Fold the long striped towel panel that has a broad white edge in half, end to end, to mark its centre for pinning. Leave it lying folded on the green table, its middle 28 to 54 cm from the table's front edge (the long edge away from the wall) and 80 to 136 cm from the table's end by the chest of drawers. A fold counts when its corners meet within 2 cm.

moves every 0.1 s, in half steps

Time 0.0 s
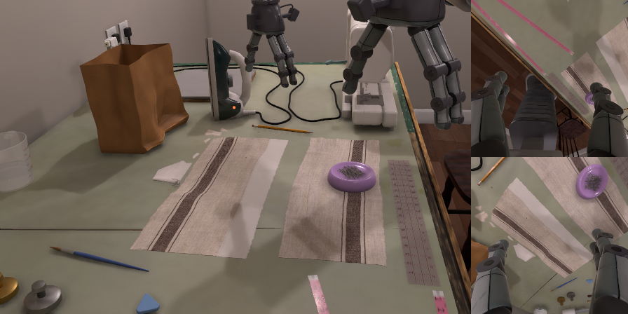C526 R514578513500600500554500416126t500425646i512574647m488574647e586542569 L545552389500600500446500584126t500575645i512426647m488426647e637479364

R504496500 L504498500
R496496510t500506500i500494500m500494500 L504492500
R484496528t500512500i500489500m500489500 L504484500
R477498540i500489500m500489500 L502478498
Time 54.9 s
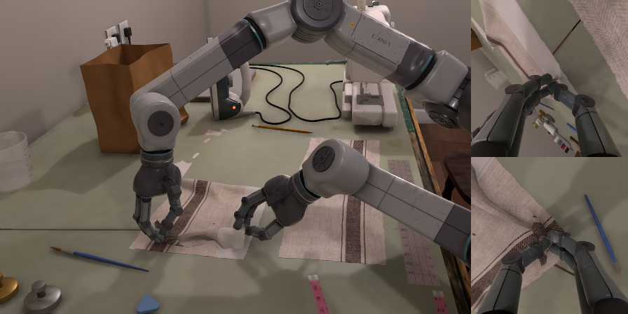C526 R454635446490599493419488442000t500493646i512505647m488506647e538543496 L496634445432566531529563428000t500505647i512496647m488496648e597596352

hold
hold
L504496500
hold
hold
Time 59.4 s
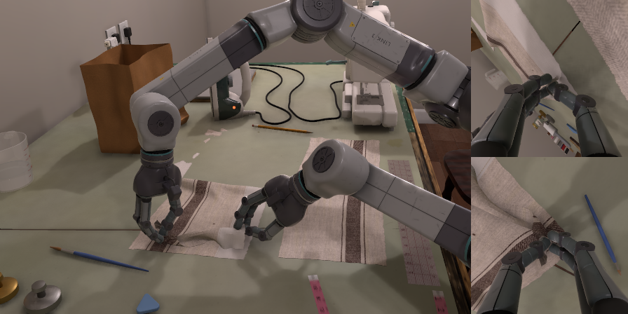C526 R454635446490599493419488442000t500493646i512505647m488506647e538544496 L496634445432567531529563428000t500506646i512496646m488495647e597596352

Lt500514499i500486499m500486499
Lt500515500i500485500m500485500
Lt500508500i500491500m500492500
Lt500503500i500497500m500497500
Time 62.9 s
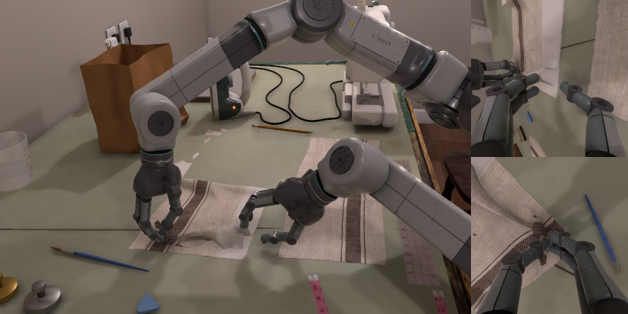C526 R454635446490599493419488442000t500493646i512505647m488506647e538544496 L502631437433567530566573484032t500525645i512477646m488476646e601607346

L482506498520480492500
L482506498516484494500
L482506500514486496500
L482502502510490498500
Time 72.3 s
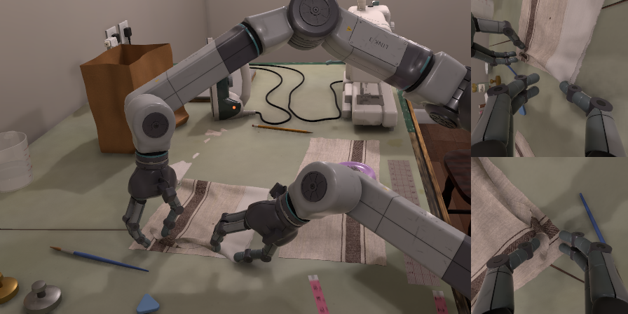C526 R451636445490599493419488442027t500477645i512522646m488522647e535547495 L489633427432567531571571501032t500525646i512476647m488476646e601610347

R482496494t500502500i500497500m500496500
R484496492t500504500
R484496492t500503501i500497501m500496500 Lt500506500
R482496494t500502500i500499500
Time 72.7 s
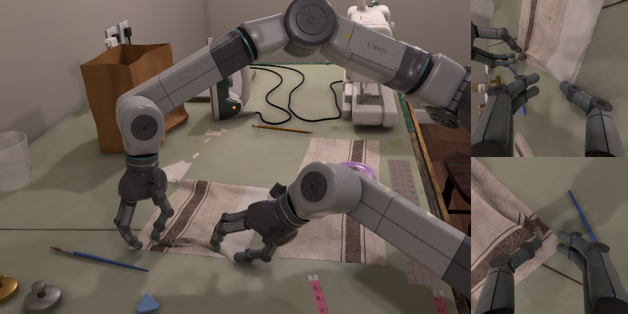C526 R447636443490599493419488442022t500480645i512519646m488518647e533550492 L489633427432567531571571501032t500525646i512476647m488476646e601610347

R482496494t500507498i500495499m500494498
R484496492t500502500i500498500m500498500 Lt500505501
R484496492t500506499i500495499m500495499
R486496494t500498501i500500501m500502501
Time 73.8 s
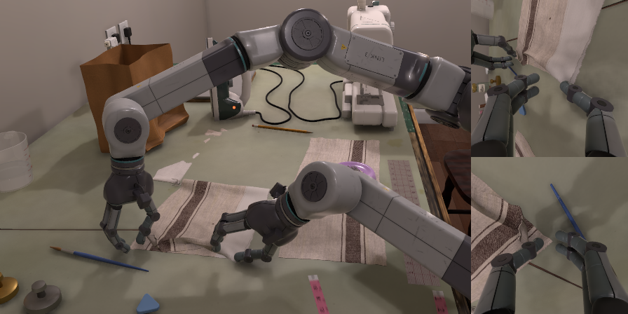C526 R441636441490599493419488442018t500482645i512517647m488517647e531555487 L489633427432567531571571501032t500525645i512476647m488476646e601610347

R502496504
hold
hold
hold
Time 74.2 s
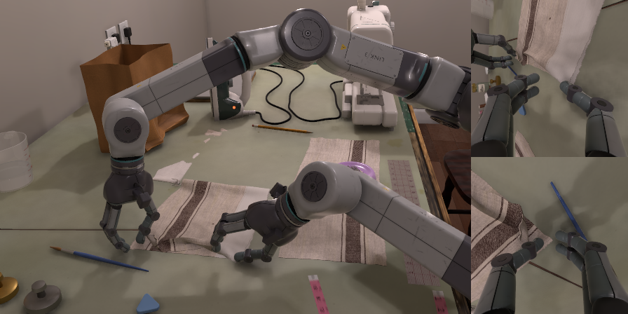C526 R441636442490599493419488442018t500482645i512517647m488517647e531555487 L489633427432567531571571501032t500525645i512476647m488476646e601610347

R510496504e494512502
R516498508e496508510
R518496510500500500500e498506512
R518498510e496508508
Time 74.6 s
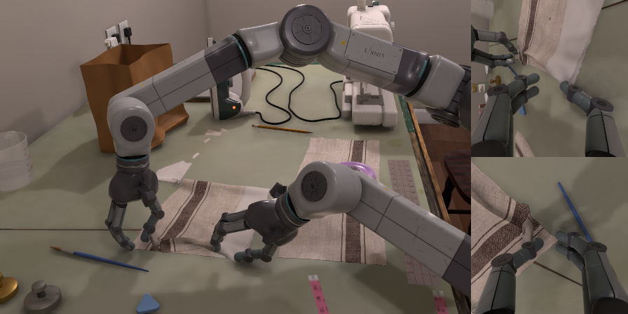C526 R443636443490599493419488442018t500482645i512517647m488517647e531554491 L489633427432567531571571501032t500525645i512476647m488476646e601609347

R516496510e498506510
R516496508e498504506
R514496506e496506500
hold
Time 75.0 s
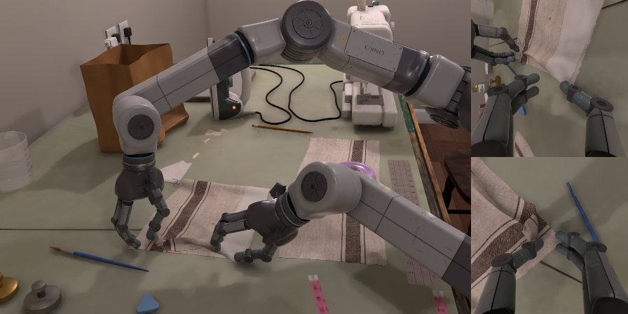C526 R446636445490599493419488442018t500482645i512517647m488517647e532553494 L489633427432567531571571501032t500525645i512476647m488476646e601610347

hold
hold
R502486498
R500476498
R500470498
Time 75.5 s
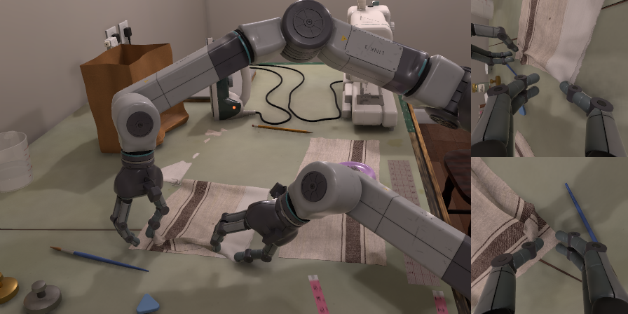C526 R445634445490599493419488442018t500482645i512517647m488517647e533552494 L489633427432567531571571501032t500525645i512476647m488476646e601610347

R500470498
R498468498
R500472498
R502482498
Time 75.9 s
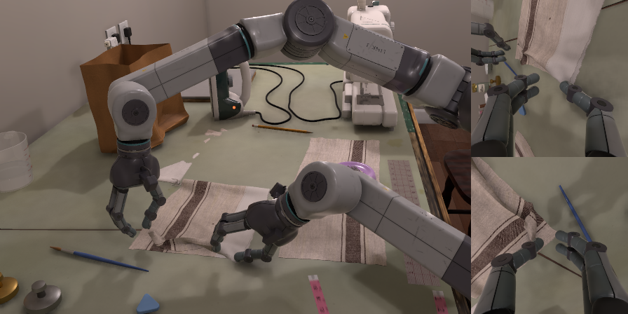C526 R444629444490599493419488442018t500482645i512517647m488517647e533551493 L489633427432567531571571501032t500525645i512476647m488476646e601610347

hold
hold
hold
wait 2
R518498498t500494500i500506500m500506500
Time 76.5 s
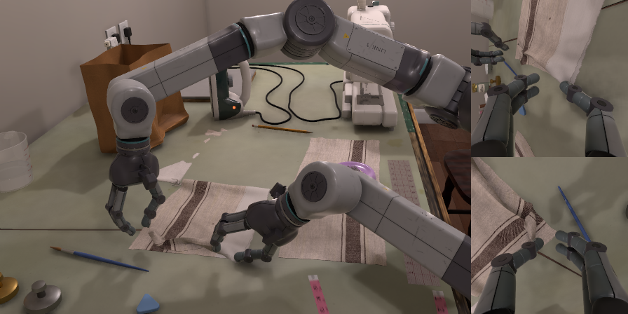C526 R444628444490599493419488442018t500482645i512517647m488517647e533551493 L489633427432567531571571501032t500525645i512476647m488476646e601610347

R530500498t500488500i500511500m500511500
R536500497m500511500
R534504500 Lt500504501
R530512500
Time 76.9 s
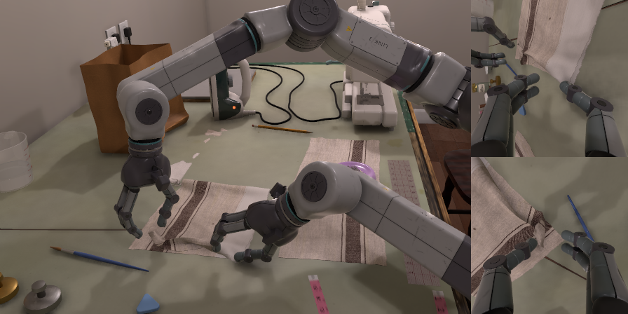C526 R450629444490599493419488442039t500471645i512527647m488527647e536547496 L489633427432567531571571501032t500525645i512476647m488476646e601610347

R522522500
R514524498i500501500
R510522500
R506512500
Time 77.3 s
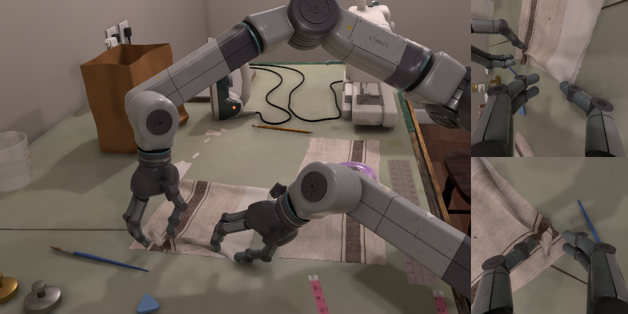C526 R453634443490599493419488442041t500470645i512528647m488529647e536547497 L489633427432567531571571501032t500525645i512476647m488476646e601610347

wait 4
Lt500503501
hold
hold
hold
R496498498t500505500i500494500m500494500
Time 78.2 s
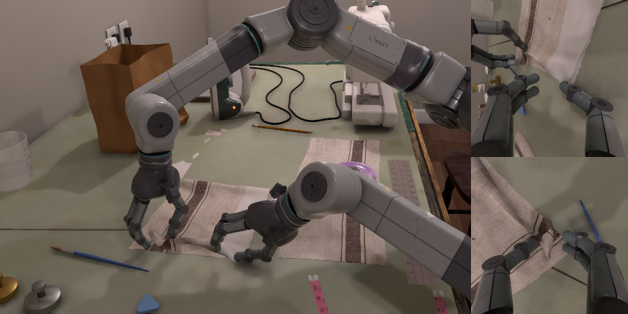C526 R453635443490599493419488442041t500470645i512528647m488529647e536547497 L489633427432567531571571501031t500525645i512476647m488476646e601610347

R490502498t500511500i500489500m500489500
R486502498t500502500i500498500m500498500
R484500498t500507498i500494498m500495498
R484496496t500503500i500496500m500497500
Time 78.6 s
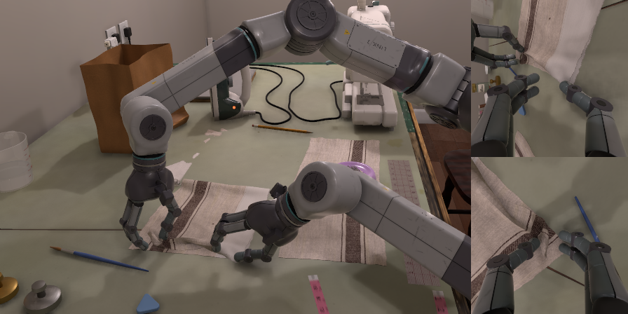C526 R450636443490599493419488442029t500476645i512522647m488523646e534549495 L489633427432567531571571501031t500525645i512476647m488476646e601610347

R484496496t500503500i500497500m500497500
R484496494t500505499i500496499m500495499 Lt500504501
R484498496t500502500i500498500m500497500
R484498496t500502500i500497500
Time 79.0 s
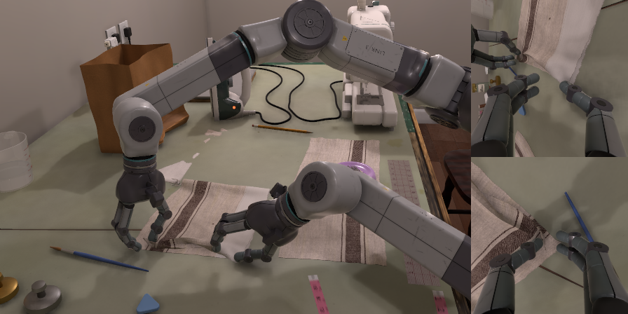C526 R446636442490599493419488442019t500482644i512518646m488518646e532552492 L489633427432567531571571501031t500525645i512476647m488476646e601610347

R484496494t500506498i500495499m500496499
R484496494t500499500i500500501m500501500
R486496494t500504499i500497499m500496499
R492496496t500497502i500502501m500502501
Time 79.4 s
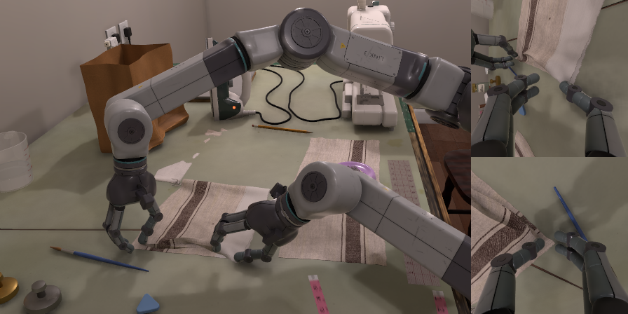C526 R442636441490599493419488442015t500484644i512516646m488516646e530555489 L489633427432567531571571501031t500525645i512476647m488476646e601610347

Rm500501501
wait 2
Ri500501500
R502496500
R496496498
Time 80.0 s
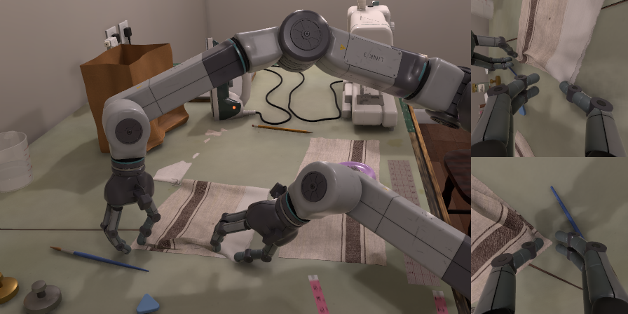C526 R441636441490599493419488442018t500482645i512517647m488517646e530556488 L489633427432567531571571501031t500525645i512476647m488476646e601610347

R494498496
R494498496
R494498496
R494496496
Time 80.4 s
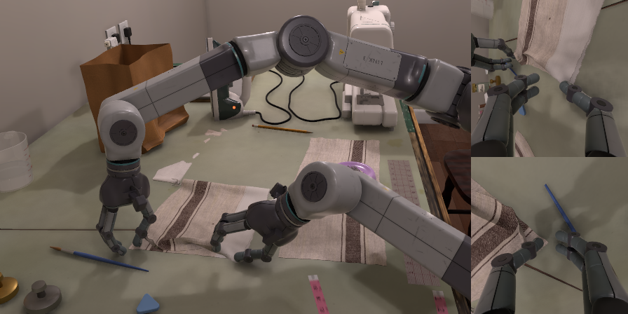C526 R439636440490599493419488442018t500482645i512517647m488517646e529558486 L489633427432567531571571501031t500525645i512476647m488476646e601610347

R496496496
hold
R502496500
hold
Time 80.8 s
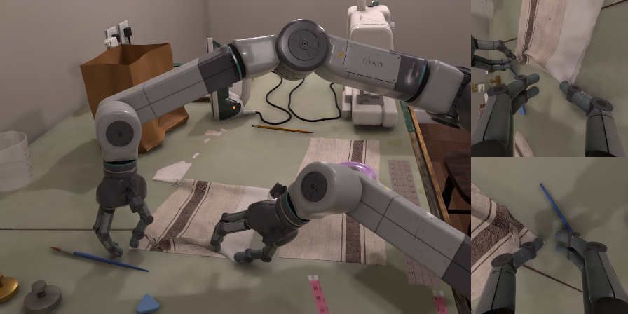C526 R438636440490599493419488442018t500482645i512517647m488517646e529559485 L489633427432567531571571501031t500525645i512476647m488476646e601610347

hold
R504486502t500496500i500504500m500504500
R506474502
R510468504
R516472506
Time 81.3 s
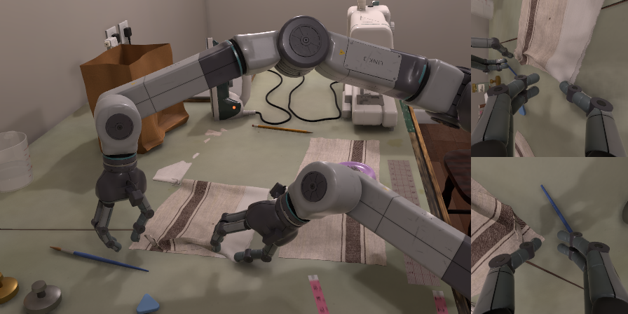C526 R439633440490599493419488442025t500478645i512520647m488520646e530557485 L489633427432567531571571501032t500525645i512476647m488476646e601610347

R520476508
R526484508
R528490510e504494520
R530496512
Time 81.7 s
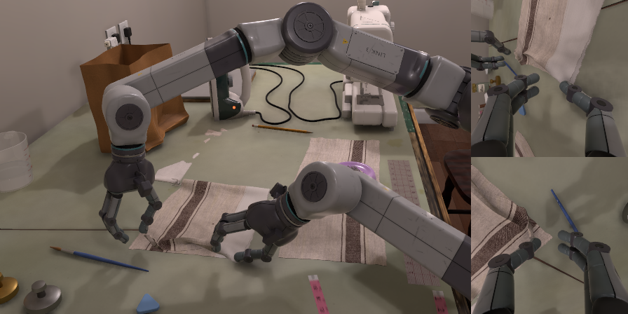C526 R443630442490599493419488442026t500478645i512521647m488521646e532552490 L489633427432567531571571501032t500525646i512476647m488476646e601610347

R528500512
R528504512
R524510510
R518514506
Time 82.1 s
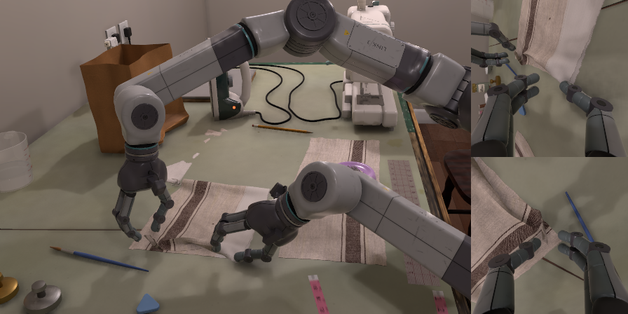C526 R448631444490599493419488442026t500478645i512521647m488521646e534549495 L489633427432567531571571501032t500525646i512476647m488476646e601610347

R512518504
R508520502
R504512502
R504502500
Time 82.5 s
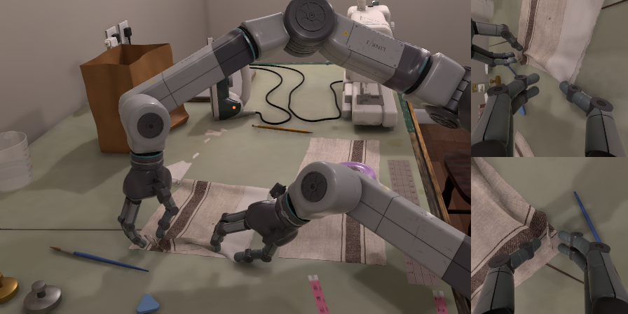C526 R449636444490599493419488442026t500478645i512521647m488521646e534550496 L489633427432567531571571501031t500525645i512476647m488476646e601610347

Lt500505500
hold
Rt500503500i500497500m500498500
Rt500505500i500495500m500495500 Lt500504501
Rt500505500
Rt500505500i500495500m500495500
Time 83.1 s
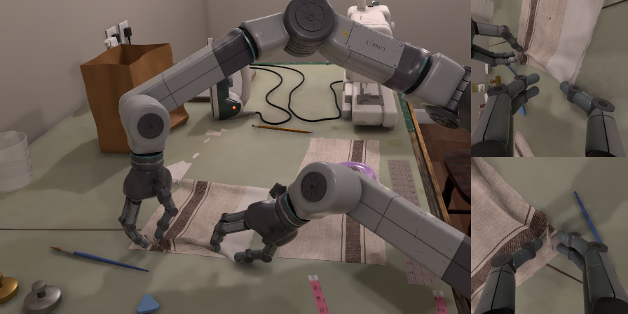C526 R449636444490599493419488442018t500482645i512517647m488517647e534550496 L489633427432567531571571501032t500525645i512476647m488476646e601610347

Rt500505500i500495500m500495500
Rt500505500i500495500m500495500
Rt500505500i500495500m500495500
Rt500505500i500495500m500495500
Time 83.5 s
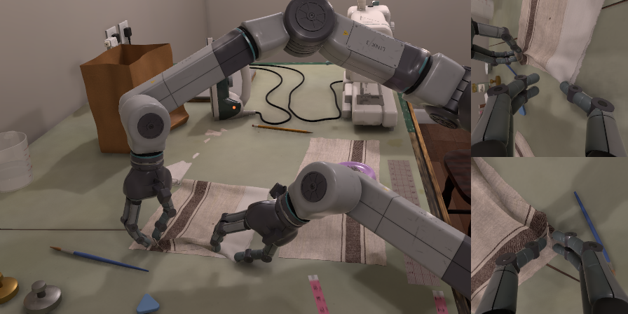C526 R449635444490599493419488442007t500488645i512512647m488512647e534550496 L489633427432567531571571501032t500525645i512476647m488476646e601610347

Rt500505500i500495500m500495500 Lt500503502
Rt500505500i500495500m500495500
Rt500505500i500495500m500495500
R502498500t500505500i500495500m500495500
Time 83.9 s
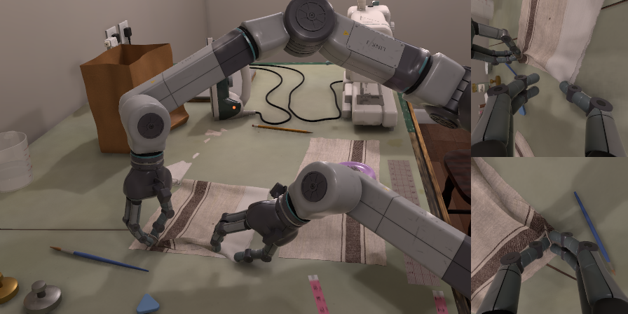C526 R450635444490599493419488442000t500493646i512507647m488507647e534550496 L489633427432567531571571501031t500525646i512476647m488476646e601610347

Rt500505500i500494500m500494500
Rt500505499i500493499m500494499
Rt500506498i500495498m500495498
Rt500511495i500491496m500492496
Rt500514493i500489494m500489495
hold
R502496498i500489495 Lt500504500
hold
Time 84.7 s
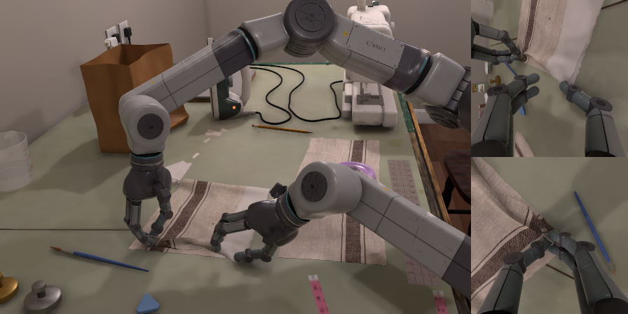C526 R449636444490599493419488442000t500494646i512506648m488505647e534550496 L489633427432567531571571501031t500524646i512476647m488476646e601610347

hold
hold
hold
Lt500504501
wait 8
Lt500504502
hold
hold
hold
hold
hold
hold
hold
Lt500504500
hold
hold
hold
